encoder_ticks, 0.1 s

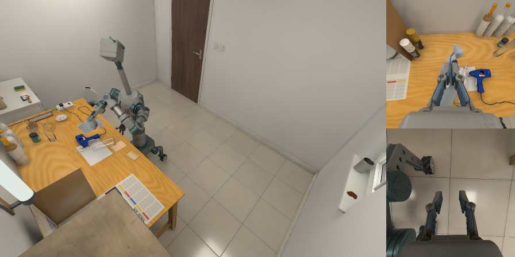R joints -42 4 12 87 -133 17 -46, 63 -335 351, 42 0 -91, 1 -100 0, 38. L joints 116 43 -55 114 -105 101 55, 515 161 1208, 78 -14 -61, -19 -98 -1, 3. Torso joints 229. Base. Camera 917 1404 2193, -61 -41 -68, -62 78 9
1574,2094,2188,3041,540,2244,1525,38,3368,2538,1423,3346,850,3193,2669,3,229,0,0,2048

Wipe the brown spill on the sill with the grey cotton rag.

1574,2092,2189,3041,538,2245,1525,38,3368,2538,1424,3346,850,3192,2668,6,229,4,41,2077
